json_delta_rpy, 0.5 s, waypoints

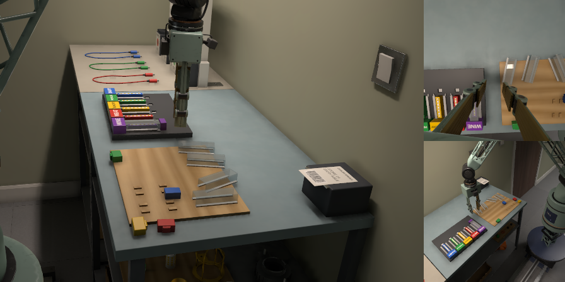R 742 -281 957, 2 0 -100, -99 -13 -2, 51. Base. Camera -480 -344 1438, 91 -2 -41, 1 -100 9

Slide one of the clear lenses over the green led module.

{"arm": {"position": {"x": -110.6, "y": -79.2, "z": -20.4}, "rotation": {"roll": 0.0, "pitch": 0.8, "yaw": -4.2}}, "base": {"forward": -0.1, "left": 0.0, "turn_left": 0.0}}
